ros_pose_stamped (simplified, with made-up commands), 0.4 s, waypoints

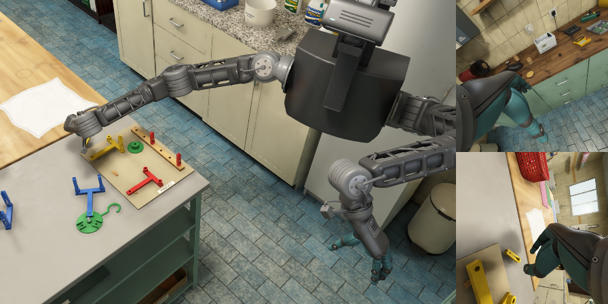R 360 -806 70, -59 -9 -80, 13 -99 2, 15, tips 15 25 124, 15 68 125, 7 43 74, -10 41 66. L 590 191 317, 5 -8 -99, -24 -97 7, 96, tips 15 12 123, 21 -106 124, 4 -106 125, -13 -107 122. Base. Camera 1172 71 1149, -65 -25 -72, -43 90 8
right_pose: {position: {x: 0.3601, y: -0.8063, z: 0.0700}, orientation: {x: 0.947, y: 0.058, z: -0.316, w: 0.028}}
right_gripper: {position: 0.0153}
right_thumb: {thumb_x: 0.0152, thumb_y: 0.0254, thumb_z: 0.1241}
right_index: {index_x: 0.0152, index_y: 0.0681, index_z: 0.1251}
right_middle: {middle_x: 0.0065, middle_y: 0.0434, middle_z: 0.0740}
right_ring: {ring_x: -0.0102, ring_y: 0.0405, ring_z: 0.0658}
left_pose: {position: {x: 0.5901, y: 0.1910, z: 0.3168}, orientation: {x: 0.992, y: -0.118, z: 0.032, w: 0.039}}
left_gripper: {position: 0.0960}
left_thumb: {thumb_x: 0.0150, thumb_y: 0.0120, thumb_z: 0.1231}
left_index: {index_x: 0.0211, index_y: -0.1057, index_z: 0.1242}
left_middle: {middle_x: 0.0040, middle_y: -0.1062, middle_z: 0.1253}
left_ring: {ring_x: -0.0126, ring_y: -0.1069, ring_z: 0.1216}
base: {forward: 0.0000, left: 0.0000, turn_left: 0.000}

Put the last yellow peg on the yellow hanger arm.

right_pose: {position: {x: 0.3630, y: -0.8156, z: 0.0569}, orientation: {x: 0.898, y: 0.104, z: -0.426, w: 0.040}}
right_gripper: {position: 0.0152}
right_thumb: {thumb_x: 0.0154, thumb_y: 0.0253, thumb_z: 0.1242}
right_index: {index_x: 0.0150, index_y: 0.0684, index_z: 0.1251}
right_ring: {ring_x: -0.0102, ring_y: 0.0405, ring_z: 0.0659}
left_pose: {position: {x: 0.5900, y: 0.1911, z: 0.3166}, orientation: {x: 0.992, y: -0.118, z: 0.032, w: 0.039}}
